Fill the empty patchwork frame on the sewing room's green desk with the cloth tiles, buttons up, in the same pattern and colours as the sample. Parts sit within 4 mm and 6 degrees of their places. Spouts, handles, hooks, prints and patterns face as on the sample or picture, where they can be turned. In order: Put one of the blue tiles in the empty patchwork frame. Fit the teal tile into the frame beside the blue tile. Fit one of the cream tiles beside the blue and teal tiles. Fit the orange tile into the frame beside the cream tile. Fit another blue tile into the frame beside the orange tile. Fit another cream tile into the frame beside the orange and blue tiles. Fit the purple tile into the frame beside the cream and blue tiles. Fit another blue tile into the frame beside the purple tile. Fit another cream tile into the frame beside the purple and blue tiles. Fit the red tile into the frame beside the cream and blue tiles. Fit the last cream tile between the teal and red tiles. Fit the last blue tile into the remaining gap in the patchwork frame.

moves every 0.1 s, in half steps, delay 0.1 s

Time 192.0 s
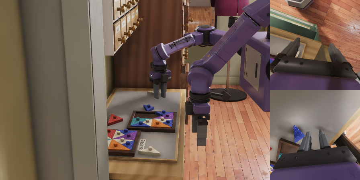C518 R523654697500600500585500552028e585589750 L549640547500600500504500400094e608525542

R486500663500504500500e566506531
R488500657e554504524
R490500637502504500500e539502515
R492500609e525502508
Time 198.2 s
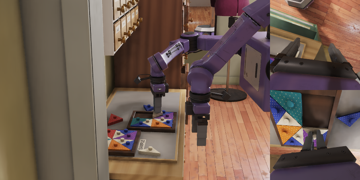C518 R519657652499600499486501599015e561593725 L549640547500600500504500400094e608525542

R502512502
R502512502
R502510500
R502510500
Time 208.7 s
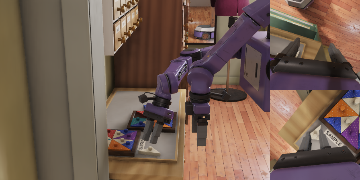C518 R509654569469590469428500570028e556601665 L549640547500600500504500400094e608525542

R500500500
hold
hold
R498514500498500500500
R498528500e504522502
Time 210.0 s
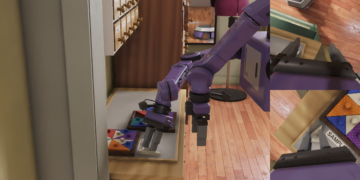C518 R508660568468589467428500570019e557605664 L549640547500600500504500400094e608525542

hold
hold
hold
R500482500
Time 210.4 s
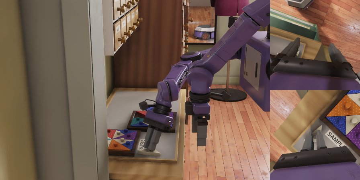C518 R509660568468589467428500570015e557605664 L549640547500600500504500400094e608525542

R500466502
R499452512
R500452528
R496460554500498498500e480486560
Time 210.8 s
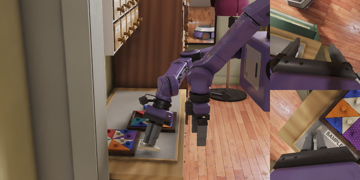C518 R508654569468589468428499570015e556602665 L549640546500600500504500400094e608525542

R494476583500496498500e481498592
R489490615500494500500e481504618
R488496639500492500500e490508641
R488500655500492498500e501506648
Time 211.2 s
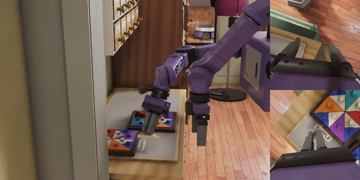C518 R507650585468589466427500568015e553600679 L549640546500600500504500400094e608525542

R488500659500492498500e515508647
R490504659502492498500e529508642
R490504657502492500500e540508635
R490502655502492498500e547504623
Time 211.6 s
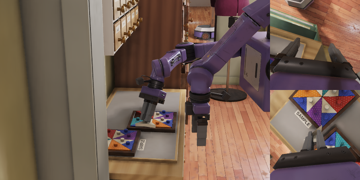C518 R505650613470589465423500564015e554602706 L549640547500600500504500400094e608525542

R487502649500492498500e555502614
R490502631500494498500e551498592
R492502607502494500500e545502571
R495506573e531504544
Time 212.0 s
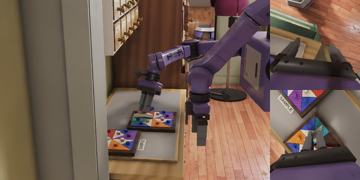C518 R503650638472589463421500561015e563602727 L549640547500600500504500400094e608525542

R497510542e518504523
R497520520
R499522508
R500518502
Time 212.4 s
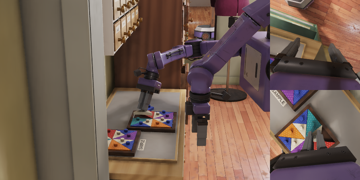C518 R502652645472589464420500560015e568603733 L549640547500600500504500400094e608525542

hold
R500502500
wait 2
R500502500498498500500
R500506500498496500500
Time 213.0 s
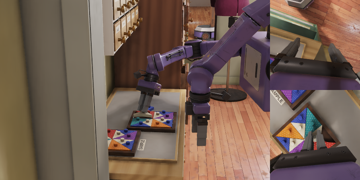C518 R502654646472589464420500560015e568604733 L549640547500600500504500400094e608525542

R500510500
R500510500
R500510500
R500510500
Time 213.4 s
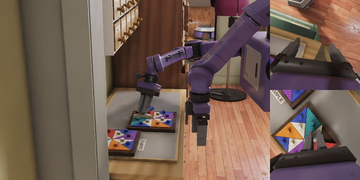C518 R502655646473589462419500559015e568604733 L549640547500600500504500400094e608525542

R500510500
R500510500
R500512500
R502512500
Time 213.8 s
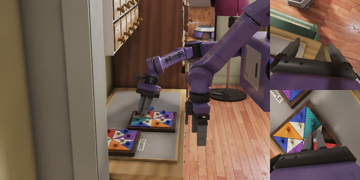C518 R502657646473589463419500558015e568605733 L549640547500600500504500400094e608525542

R502510500
hold
hold
hold
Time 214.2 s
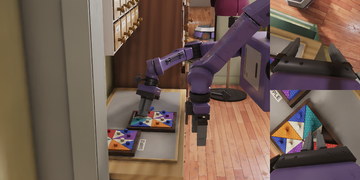C518 R502659646473589462419500558015e568605733 L549640547500600500504500400094e608525542

R500500500500500500507
hold
R500496500
R500492500
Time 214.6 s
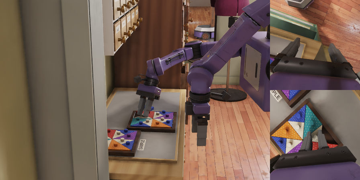C518 R502659646473589462419500558022e568605733 L549640547500600500504500400094e608525542

R500482500
R500474502502500498500
R503472518506500494500
R509478543513504489506e503482508
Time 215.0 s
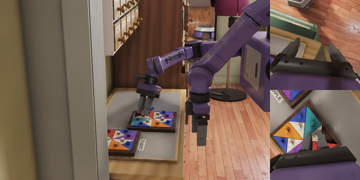C518 R502656646473589463419500558022e568604733 L549640547500600500504500400094e608525542

R521490589524508478500e511476519
R527498626536512469500e514466523
R533504646543514463500e511466519
R530506640543514465500
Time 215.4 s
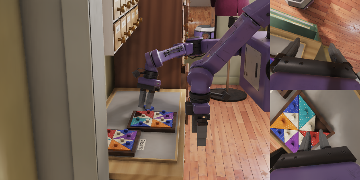C518 R505654659482595475421501562028e570600736 L549640547500600500504500400094e608525542

R524510609536510471500
R515514571525506482500
R509512535513504491500
hold
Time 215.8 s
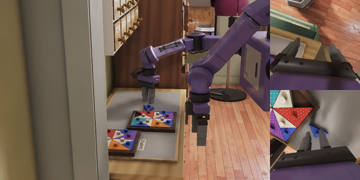C518 R509655679499600498426501567028e571595738 L549640547500600500504500400094e608525542

hold
hold
R500500500
R500502500
R500514502
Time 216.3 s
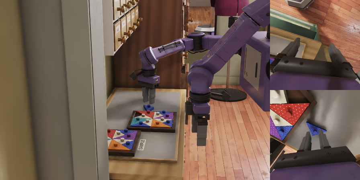C518 R510656681500600500426500568028e571595738 L549640547500600500504500400094e608525542

R500528502
R500532502
R500528500
hold
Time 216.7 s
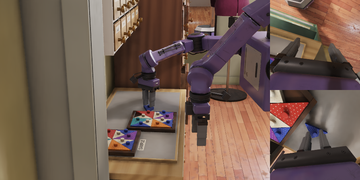C518 R510660681500600500426500568028e571596738 L549640547500600500504500400094e608525542

hold
hold
R500500500500500500485
hold
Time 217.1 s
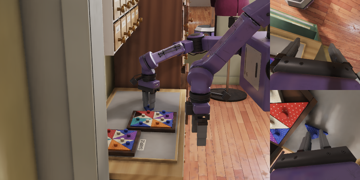C518 R510662681500600500426500568028e571597738 L549640547500600500504500400094e608525542

hold
hold
hold
hold
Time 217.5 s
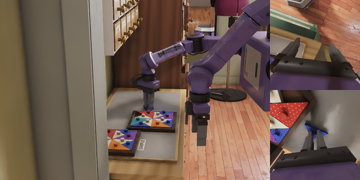C518 R510662681500600500426500568015e571597738 L549640547500600500504500400094e608525542

R500484500
R500466498
R495452486500506500500e491484493
R486450467500512500500e478484478
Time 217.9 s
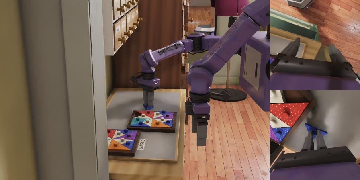C518 R510658681500600500427500568015e571596738 L549640547500600500504500400094e608525542

R471462434500524500500e458488451
R457474405500534500500e442484424
R450490389500540500500e437492404
R452496391500540500500
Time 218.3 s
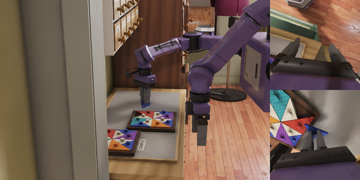C518 R504652669500600500438500578015e565593731 L549640547500600500504500400094e608526542

R464504418500530500500
R478510447500520502500
R488518477
R495522490498504502500
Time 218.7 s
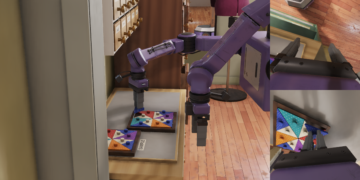C518 R498653655501600500453500588015e557592716 L549640546500600500504500400094e608525542

R500518498
hold
hold
hold
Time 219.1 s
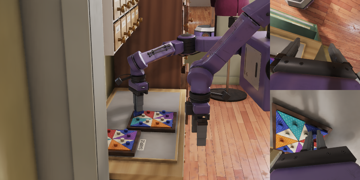C518 R498655654500600500454500589015e556594715 L549640547500600500504500400094e608525542

hold
R500504500
R498508500502500500500
R498512500
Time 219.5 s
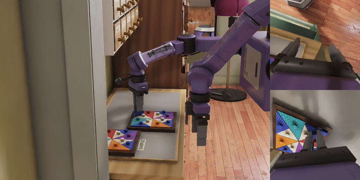C518 R498656654500600500453500589015e556594715 L549640547500600500504500400094e608525542

R500512500
R502514500
R502514500
R500514502
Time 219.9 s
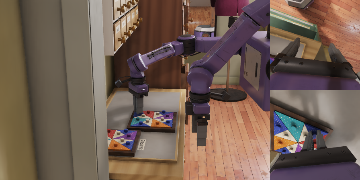C518 R498658654500600500454500589015e556594714 L549640547500600500504500400094e608525542

R500512500
R500508500
hold
hold
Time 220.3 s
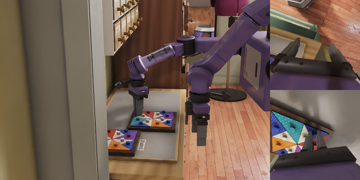C518 R498660654500600501453500589015e556595714 L549640547500600500504500400094e608525542

hold
R500500500500500500507
R500498500
R500496500
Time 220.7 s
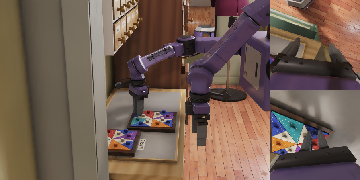C518 R498660654500600501453500589022e556595714 L549640547500600500504500400094e608525542

R500490500
R500476500
R502458502e505486510
R516438505e505476518
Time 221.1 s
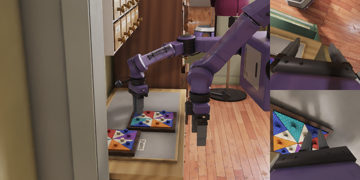C518 R498657654500600501453500589022e556594714 L549640547500600500504500400094e608525542

R537430511500502500519e514470533
R574436523
R609452536500500500527
R636466544e562478600
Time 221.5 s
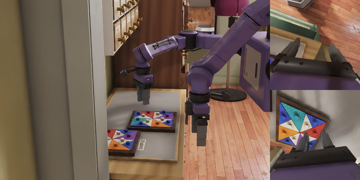C518 R506646657500600500454499589056e559589720 L549640546500600500504500400094e608525542

R646478547500500498519
R646484545
R640486544
R623488537
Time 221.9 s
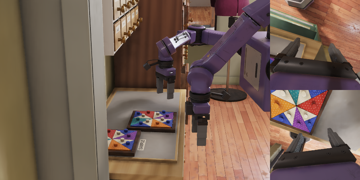C518 R531642665499600500454499589080e570586737 L549640547500600500504500400094e608525542

R601492531e558502552
R570496521
R543498513
R521498506
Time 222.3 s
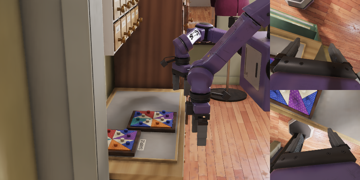C518 R548640670499600500454499589080e581585747 L549640547500600500504500400094e608525542

hold
hold
hold
hold
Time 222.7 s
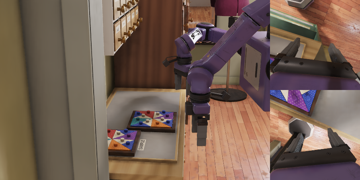C518 R549640671500600500454500589080e582585748 L549640547500600500504500400094e608525542

hold
hold
hold
hold
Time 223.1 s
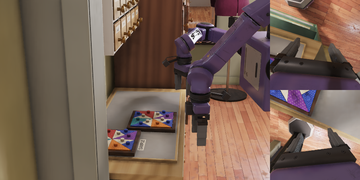C518 R549640671500600501454500589080e582585748 L549640547500600500504500400094e608525542

hold
hold
hold
hold
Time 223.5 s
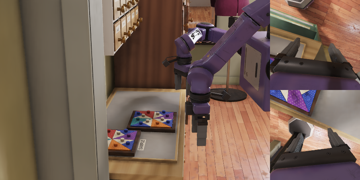C518 R549640671500600501454500589080e582585748 L549640547500600500504500400094e608525542

done
